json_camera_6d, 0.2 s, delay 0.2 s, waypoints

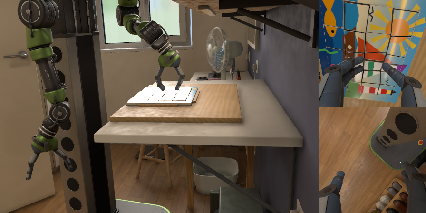R -414 239 1164, 2 93 37, 88 -19 44, 126, tips 0 -75 146, 12 74 147, -12 74 147. L 43 -82 1299, 3 97 25, 99 1 -17, 41, tips 0 30 146, 12 -29 146, -12 -29 147. Base. Camera 1166, -5 -97 -25
{"right": {"position": [-0.414, 0.239, 1.164], "rotation": [-0.476, -0.315, 0.821, 0.879, -0.188, 0.438], "gripper": 0.126, "thumb": [0.000, -0.075, 0.146], "index": [0.012, 0.074, 0.147], "middle": [-0.012, 0.074, 0.147]}, "left": {"position": [0.043, -0.082, 1.299], "rotation": [0.165, -0.256, 0.952, 0.986, 0.009, -0.169], "gripper": 0.041, "thumb": [0.000, 0.030, 0.146], "index": [0.012, -0.029, 0.146], "middle": [-0.012, -0.029, 0.147]}, "base": [0.000, 0.000, 0.000]}

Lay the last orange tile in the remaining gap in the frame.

{"right": {"position": [-0.414, 0.239, 1.164], "rotation": [-0.474, -0.310, 0.824, 0.880, -0.197, 0.432], "gripper": 0.126, "thumb": [0.000, -0.075, 0.146], "index": [0.012, 0.074, 0.147], "middle": [-0.012, 0.074, 0.147]}, "left": {"position": [0.019, -0.156, 1.311], "rotation": [0.159, -0.252, 0.954, 0.987, 0.009, -0.163], "gripper": 0.042, "thumb": [0.000, 0.030, 0.146], "index": [0.012, -0.029, 0.146], "middle": [-0.012, -0.029, 0.147]}, "base": [0.000, 0.000, 0.000]}
